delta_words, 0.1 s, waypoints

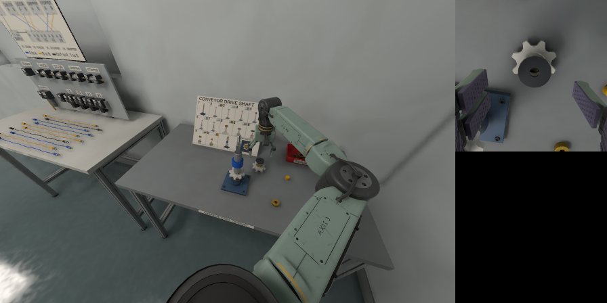R 163 493 566, 0 100 2, 99 0 -12, 89. Base. Camera 603, 0 65 76, 100 0 0

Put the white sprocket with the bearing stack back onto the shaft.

R right 3 down 24 away 4 tipnear 1 ccw 1 B500500500
